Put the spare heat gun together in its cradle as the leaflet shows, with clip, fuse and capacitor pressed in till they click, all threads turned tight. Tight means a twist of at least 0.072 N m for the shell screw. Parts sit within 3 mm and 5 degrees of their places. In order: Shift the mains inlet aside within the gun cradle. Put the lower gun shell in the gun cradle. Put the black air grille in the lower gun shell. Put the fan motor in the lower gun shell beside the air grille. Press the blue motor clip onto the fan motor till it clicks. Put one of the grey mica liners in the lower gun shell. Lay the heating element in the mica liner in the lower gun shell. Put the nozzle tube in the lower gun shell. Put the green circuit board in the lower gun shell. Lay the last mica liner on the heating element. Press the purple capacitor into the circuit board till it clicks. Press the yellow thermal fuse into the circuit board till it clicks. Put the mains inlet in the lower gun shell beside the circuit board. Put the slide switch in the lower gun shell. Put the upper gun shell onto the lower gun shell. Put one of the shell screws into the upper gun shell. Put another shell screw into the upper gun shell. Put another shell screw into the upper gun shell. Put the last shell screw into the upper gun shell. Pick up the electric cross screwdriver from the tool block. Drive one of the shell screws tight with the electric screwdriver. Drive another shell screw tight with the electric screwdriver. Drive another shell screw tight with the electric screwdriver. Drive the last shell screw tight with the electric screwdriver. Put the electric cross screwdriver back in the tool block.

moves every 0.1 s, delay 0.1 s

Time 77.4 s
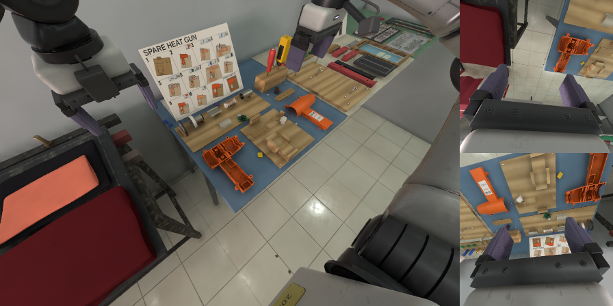C558 R549555355500600500422500437094e616534316 L450554303500600500578500563094e417522230 E462558

hold
R500499500 L500499500
R500496500e500496500 L500496500e500496500
R500492500e500492500 L500492500e500492500
R500488500e500488500 L500488500e500488500
R500485500e500484500 L500485500e500484500
R500481500e500481500 L500481500e500481500
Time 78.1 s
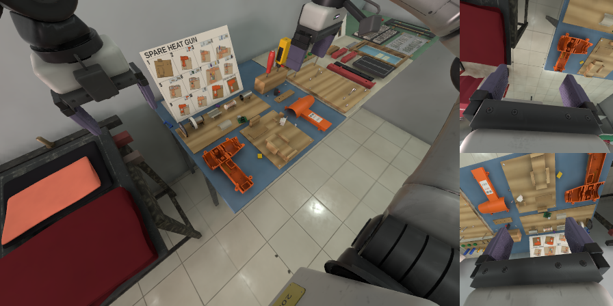C558 R549555355500600500422500437094e616533316 L450554303500600500578500563094e417522230 E462558

R500478500e499479500 L500478500e501479500
R500476500e499479500 L500476500e501479500
R500477500e499479500 L500477500e501479501
R500478500e499479500 L500478500e501479501
R500480500e500480500 L500480500e500480500
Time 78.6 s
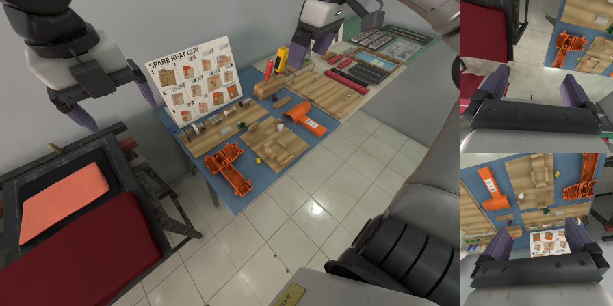C558 R549554355500600500422500437094e616533316 L450552303500600500578500563094e417521230 E462558

R500480500e500480500 L500480500e500480500
R500481500e500480500 L500481500e500481500
R500482500e500481500 L500482500e500481500
R500481500e500481500 L500481500e500481500
R500481500e500481500 L500480500e500481500
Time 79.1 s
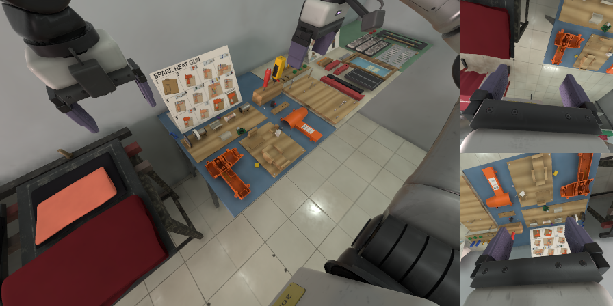C558 R549553355500600500422500437094e616533316 L450552303500600500578500563094e417521230 E462558

R500481500e500481500 L500481500e500481500
R500481500e500481500 L500482500e500481500
R500481500e500481500 L500481500e500481500
R500481500e500481500 L500480500e500481500
R500481500e500481500 L500481500e500481500
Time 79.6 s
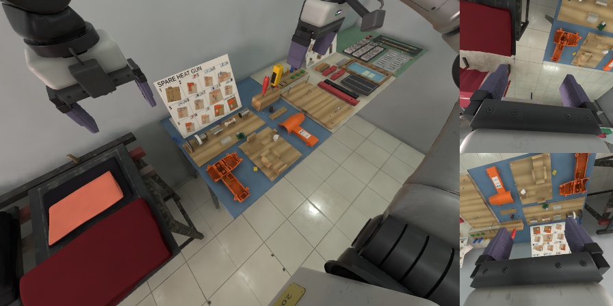C558 R549553355500600500422500437094e616533316 L450552303500600500578500563094e417521230 E462558

R500481500e500481500 L500481500e500481500
R500481500e500481500 L500481500e500481500
R500481500e500481500 L500481500e500481500
R500481500e500481500 L500481500e500481500
R500481500e500481500 L500482500e500481500
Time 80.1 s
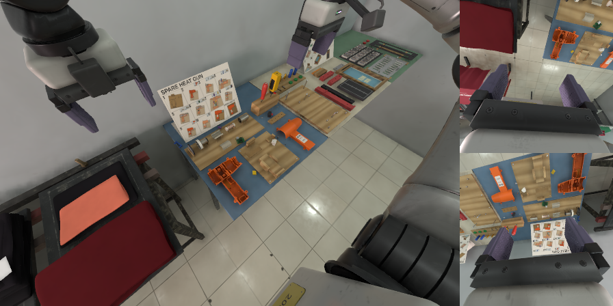C558 R549553355500600500422500437094e616533316 L450552303500600500578500563094e417521230 E462558

R500482500e500481500 L500482500e500481500
R500482500e500482500 L500482500e499481500
R500481500e500481501 L500481500e500481500
R500480500e500480500 L500480500e500481500
R500480500e500480500 L500480500e500480500
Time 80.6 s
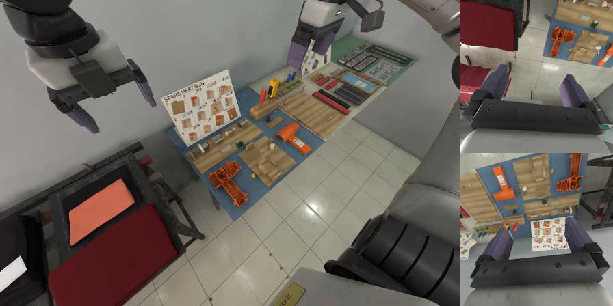C558 R549554355500600500422500437094e616533316 L450552303500600500578500563094e417521230 E462558

R500481500e500481500 L500481500e500480500
R500481500e500481500 L500480500e500481500
R500481500e500481500 L500480500e500481500
R500481500e500480500 L500481500e500481500
R500481500e500481500 L500481500e500481500
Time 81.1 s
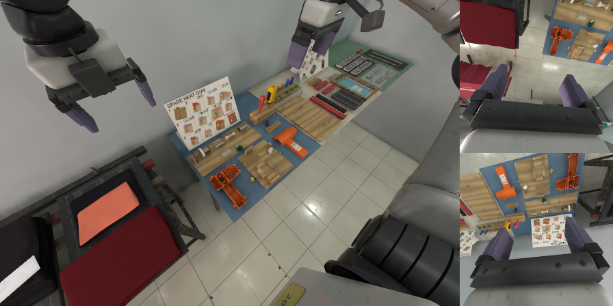C558 R549553355500600500422500437094e616533316 L450552303500600500578500563094e417521230 E462558

R500481500e500481500 L500482500e500481500
R500482500e500481500 L500483500e499481500
R500485500e501483501 L500485500e498482500
R500489500e501486501 L500489500e498486500
R500493500e501491500 L500493500e499491500
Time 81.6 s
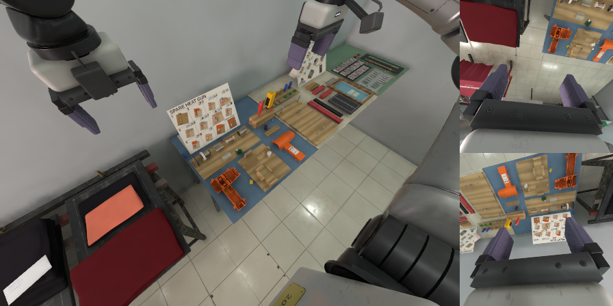C558 R549554355500600500422500437094e616533316 L450553303500600500578500563094e417522230 E462558

hold
hold
hold
hold
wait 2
B506500500
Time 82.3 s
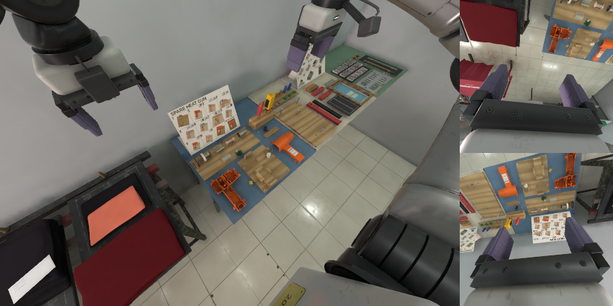C558 R549555355500600500422500437094e617534316 L450554303500600500578500563094e417522230 E462558

B517500500
B531500500
B543500500
B552500500
B558500499
